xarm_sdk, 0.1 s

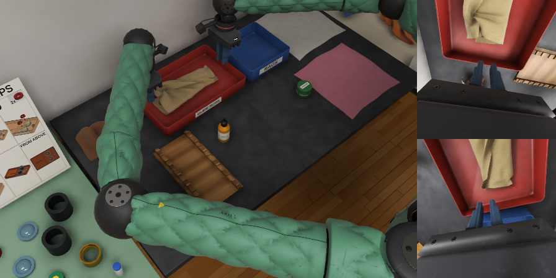R 909 -14 90, -8 12 -99, 100 -3 -8, 16. L 919 275 95, 0 0 -100, -100 -1 0, 16. Base. Camera 106 683 1091, 46 -37 -81, -62 -78 0
right.set_servo_cartesian([909.2, -14.5, 90.4, -175.3, -6.6, 87.9])
right.set_gripper_position(121)
left.set_servo_cartesian([919.2, 275.0, 95.3, 180.0, -0.1, -89.7])
left.set_gripper_position(126)
base.move(0.0, 0.0, 0.0)

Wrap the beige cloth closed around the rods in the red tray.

right.set_servo_cartesian([906.8, -20.0, 102.9, -179.0, -5.6, 89.3])
left.set_servo_cartesian([916.4, 279.1, 107.4, 180.0, -0.1, -89.7])
base.move(0.1, 0.0, 0.0)
